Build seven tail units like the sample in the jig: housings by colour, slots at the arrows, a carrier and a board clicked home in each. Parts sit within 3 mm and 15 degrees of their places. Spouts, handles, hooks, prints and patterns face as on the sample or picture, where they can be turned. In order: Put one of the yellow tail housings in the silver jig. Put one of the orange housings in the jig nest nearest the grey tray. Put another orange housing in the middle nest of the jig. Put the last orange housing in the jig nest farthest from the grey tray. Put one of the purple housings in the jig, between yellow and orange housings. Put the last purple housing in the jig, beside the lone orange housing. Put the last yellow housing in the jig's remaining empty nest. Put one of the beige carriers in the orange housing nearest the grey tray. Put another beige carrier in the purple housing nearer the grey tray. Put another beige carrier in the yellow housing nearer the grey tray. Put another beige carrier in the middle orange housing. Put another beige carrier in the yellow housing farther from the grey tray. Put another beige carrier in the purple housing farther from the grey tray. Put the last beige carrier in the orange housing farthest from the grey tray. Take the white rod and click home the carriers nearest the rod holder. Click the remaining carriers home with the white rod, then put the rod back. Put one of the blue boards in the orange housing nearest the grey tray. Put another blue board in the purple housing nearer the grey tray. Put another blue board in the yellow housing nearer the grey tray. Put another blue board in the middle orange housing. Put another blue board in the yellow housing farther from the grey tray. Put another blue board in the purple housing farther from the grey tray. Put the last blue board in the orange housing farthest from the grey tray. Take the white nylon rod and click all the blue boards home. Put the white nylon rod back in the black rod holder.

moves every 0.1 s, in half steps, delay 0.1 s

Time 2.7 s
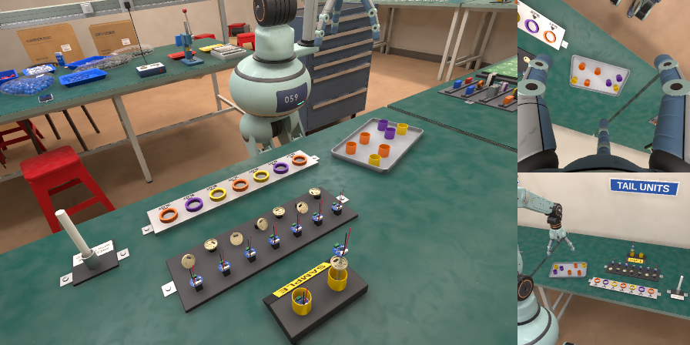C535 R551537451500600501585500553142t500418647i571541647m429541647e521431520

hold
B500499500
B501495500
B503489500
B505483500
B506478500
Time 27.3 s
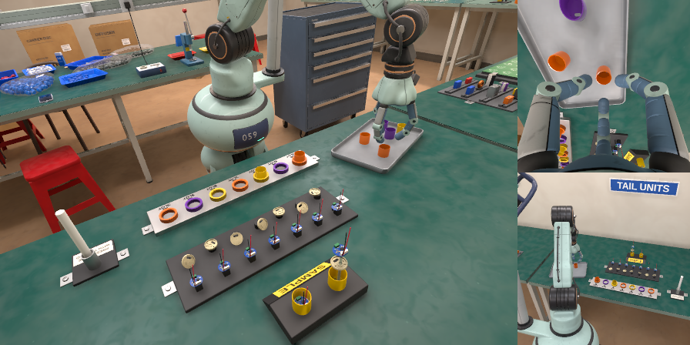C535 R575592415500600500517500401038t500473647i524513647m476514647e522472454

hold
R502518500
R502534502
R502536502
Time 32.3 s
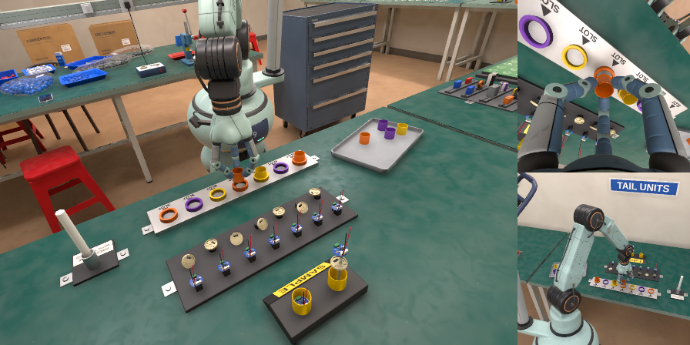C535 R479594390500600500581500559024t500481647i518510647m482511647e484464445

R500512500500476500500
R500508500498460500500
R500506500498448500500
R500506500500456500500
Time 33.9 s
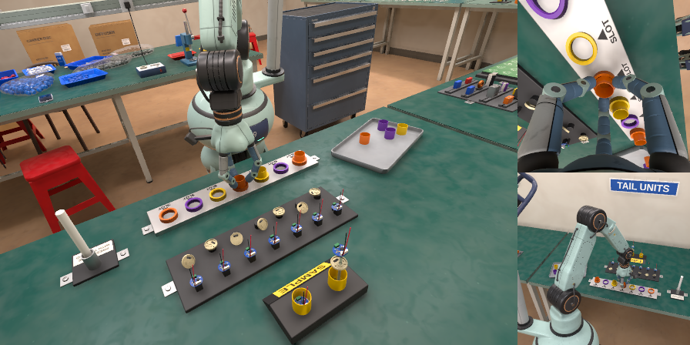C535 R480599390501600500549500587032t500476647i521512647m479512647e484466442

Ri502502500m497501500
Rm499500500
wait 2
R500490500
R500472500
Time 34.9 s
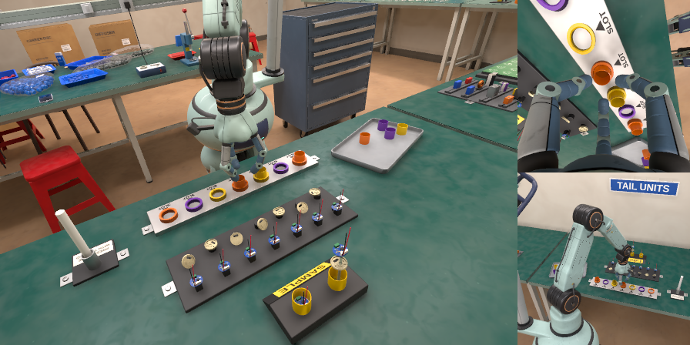C535 R484593392500600500549500587038t500473647i523514647m476513647e485463447

R608494548
R617494551
R619494554
R621494554
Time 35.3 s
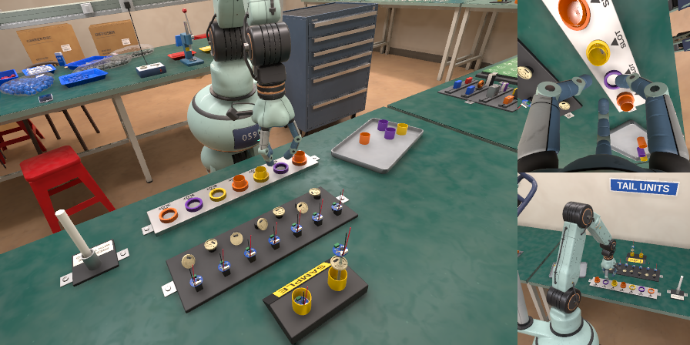C535 R506591402500600500549501587038t500473647i523514647m476513647e493460454

R623494555
R625494555
R623494555
R625494555
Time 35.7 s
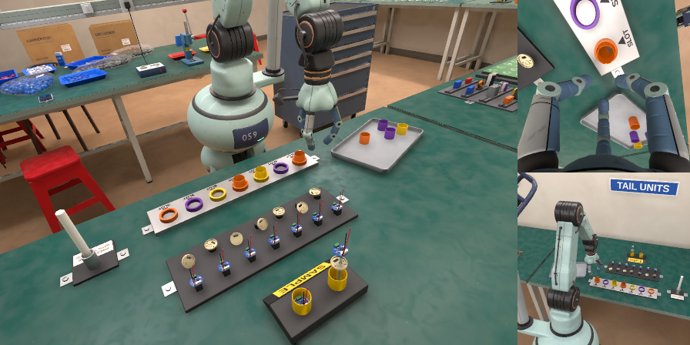C535 R535589415499600499549501587038t500473647i523514647m476513647e503460460

R623492555
R623492555
R617494551
R606496546502500498500
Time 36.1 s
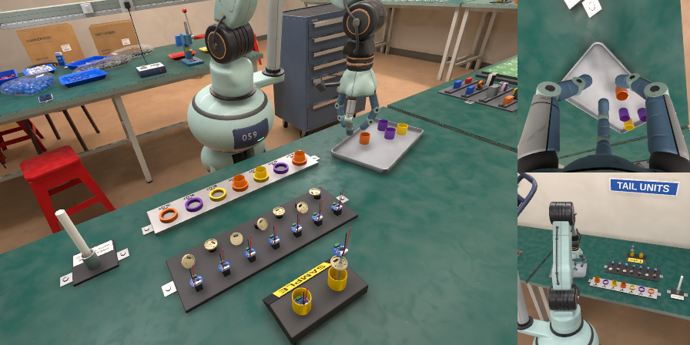C535 R559588425499600499549501587038t500473647i523514647m476513647e511462462

R584498536
R559500526
R537500516
R516500507
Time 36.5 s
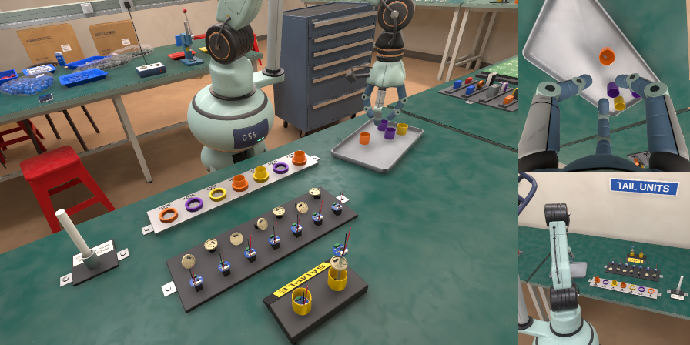C535 R577587433499600499549501587038t500473647i523514647m476513647e520466463

hold
hold
hold
R477508498
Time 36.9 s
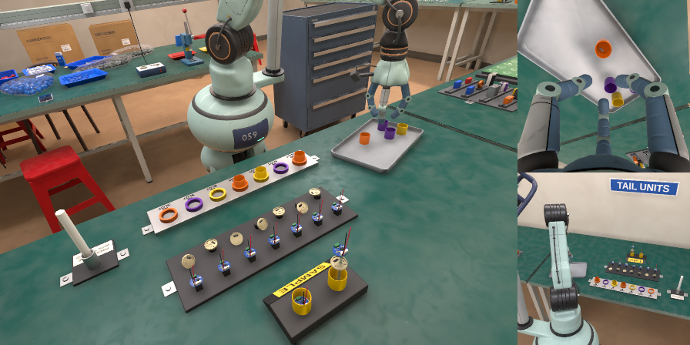C535 R579587434500600500549500587038t500473647i523514647m476513647e521467463

R457518497
R447524497
R451526498
R471526499
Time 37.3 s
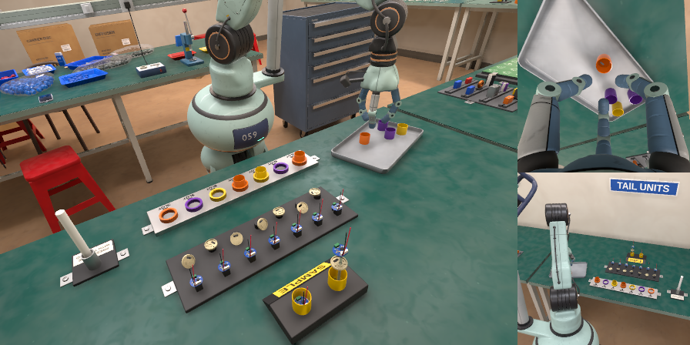C535 R572591434500600500549500587038t500473647i523514647m476513647e518466463

R490524500
R500516498
hold
R500500500
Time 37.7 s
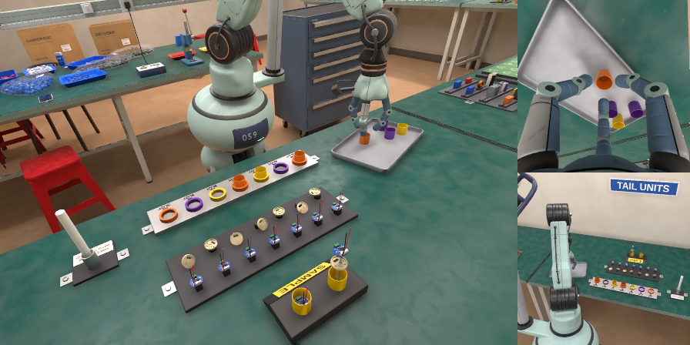C535 R568595434500600500549500587038t500473647i523514647m476513647e519466461

hold
R500502500
R500512500
R500522502
R500524502
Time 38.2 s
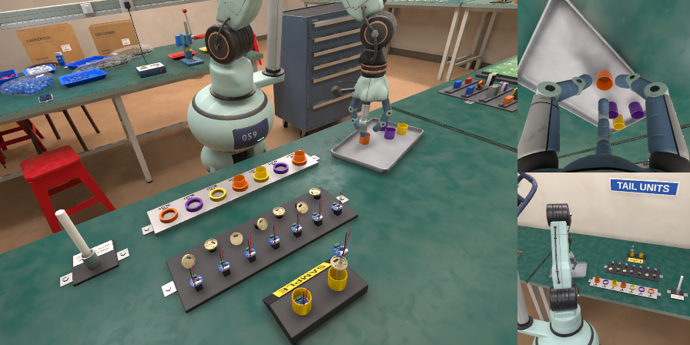C535 R568597434500600500549500587038t500473647i523514647m476513647e520468461

R500520500
R500510500
R500504500
hold
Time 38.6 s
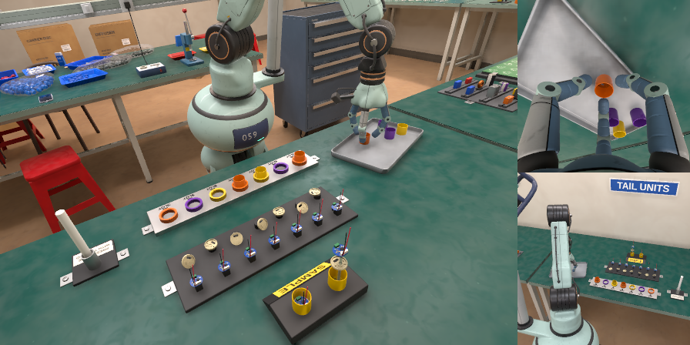C535 R568601434500600500549500587038t500473647i523514647m476513647e522469460

Rt500506500i495497500m504498500
hold
Rt500506500i495497500m504498500
Rt500506500i495497500m504498500
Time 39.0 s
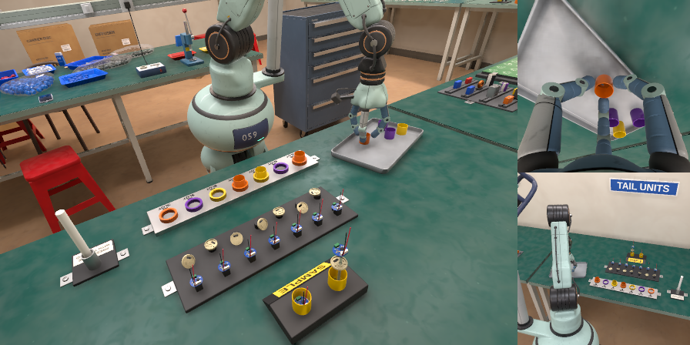C535 R568601434500600500549500587030t500478647i520512647m479512647e522469460

Rt500506500i495497500m504498500
Rt500504500i495497500m504498500
Rt500503498i496497498m503498498
hold
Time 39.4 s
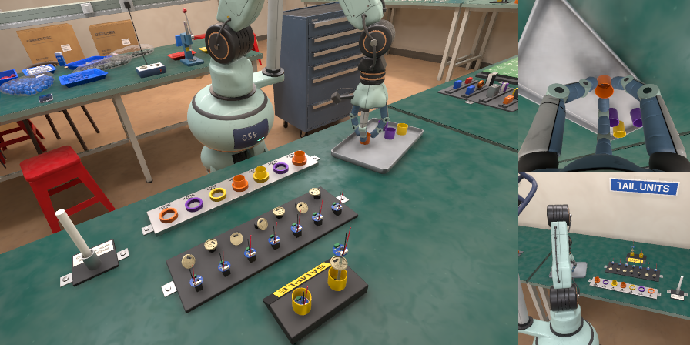C535 R568600434500600500549500587025t500481648i517511648m481511647e522469460

Rm503498498
Ri497498498
hold
hold
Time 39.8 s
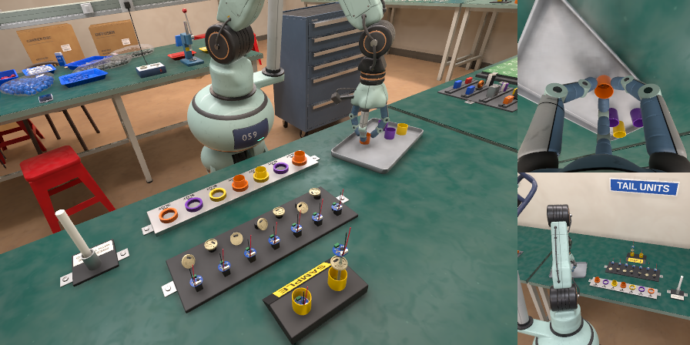C535 R568601434500600500549500587025t500481647i517510647m481511646e522469460

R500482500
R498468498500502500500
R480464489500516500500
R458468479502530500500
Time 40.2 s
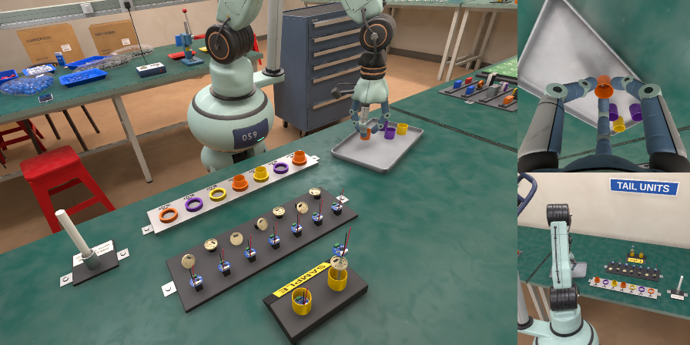C535 R567596434500600500551500586025t500481647i517510647m481511646e520467461

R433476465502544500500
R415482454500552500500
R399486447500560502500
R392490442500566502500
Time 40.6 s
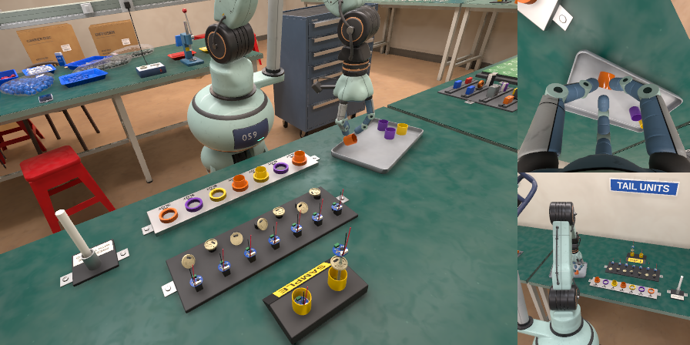C535 R552591426501600500577499564019t500483646i515509646m483509646e510462461

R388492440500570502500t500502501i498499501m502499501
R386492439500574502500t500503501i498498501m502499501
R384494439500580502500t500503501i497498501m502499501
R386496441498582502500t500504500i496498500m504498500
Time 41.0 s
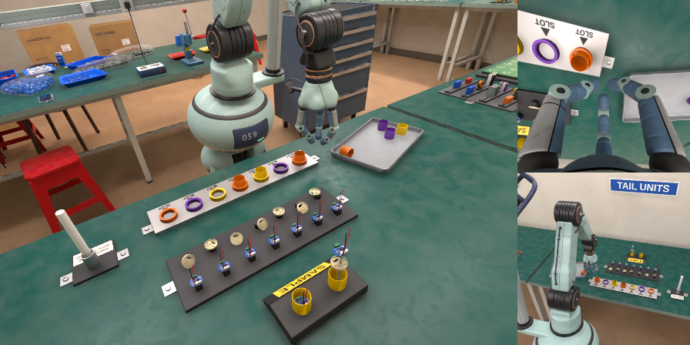C535 R527589413501600501599499514015t500485646i513508647m485509646e500459459

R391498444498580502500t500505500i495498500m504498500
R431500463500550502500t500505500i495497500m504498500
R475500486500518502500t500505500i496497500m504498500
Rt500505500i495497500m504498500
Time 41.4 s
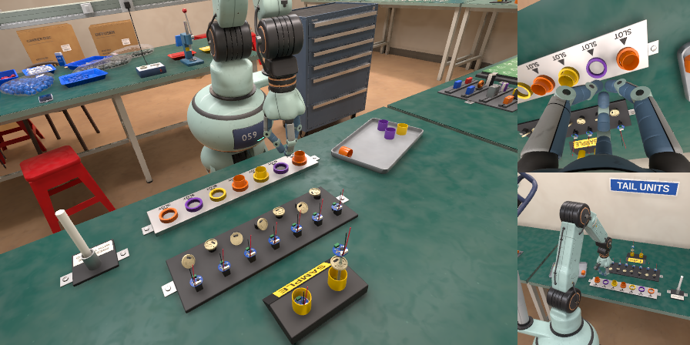C535 R509589403501600501595500469005t500491647i508505647m489506647e493459456

Rt500505500m504498500
R504500501500500500500t500490500i508504499m495503500
R519500505t500480499i517509499m486508500
R541500511m486508500
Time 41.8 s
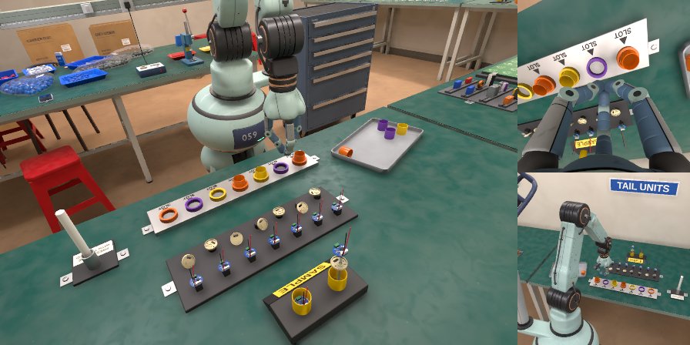C535 R510589404500600501595500468006t500489647i509505647m489506647e493459456

R566500519
R588500525
R604498528
R617498532
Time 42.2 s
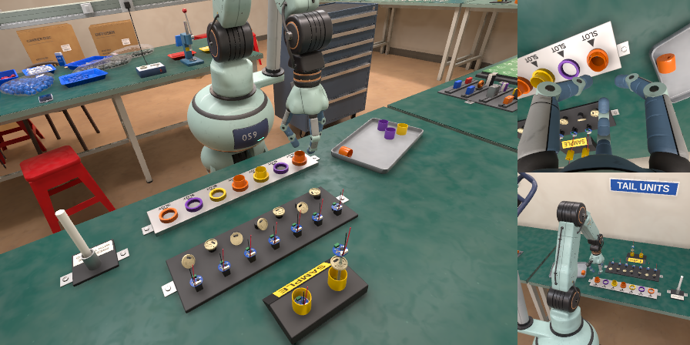C535 R529589409499600500595501468037t500473646i523513647m477513647e500460457

R611498531500500498500
R592498526
R570500518
R547504512
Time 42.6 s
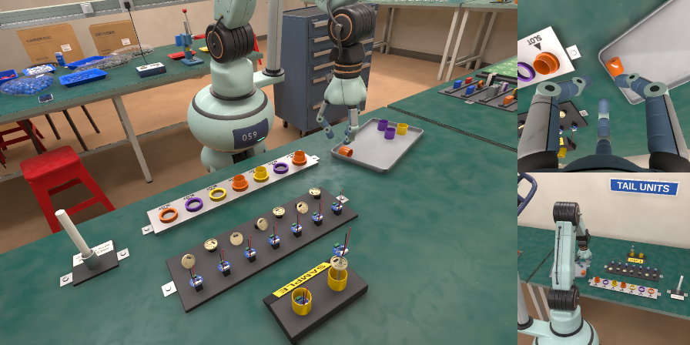C535 R548588414499600500595501468037t500473646i523514647m477513647e506462458

R521504506
hold
hold
R500500500
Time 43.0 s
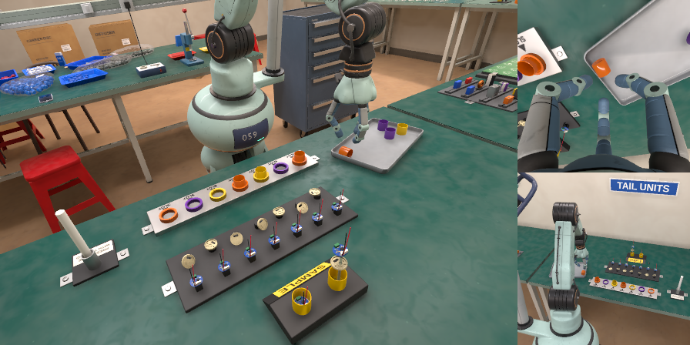C535 R552589415500600500595500468038t500473646i523514647m477513647e509463457

hold
R500504502t500495500i504502500m495503500
R504516511
R507528519
R510532521
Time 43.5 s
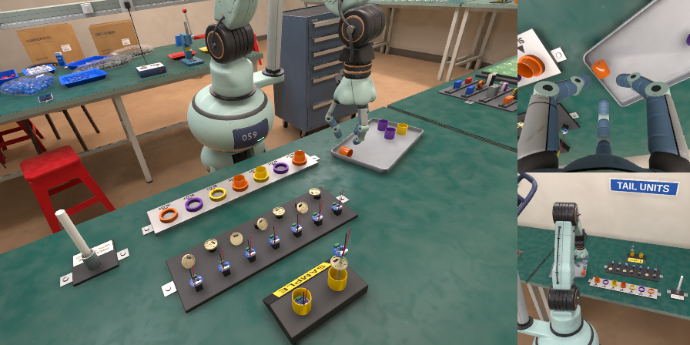C535 R552590416500600500595500468044t500470646i526515647m474515647e510464457

R507532519
R504534511
R501536504
R500532500
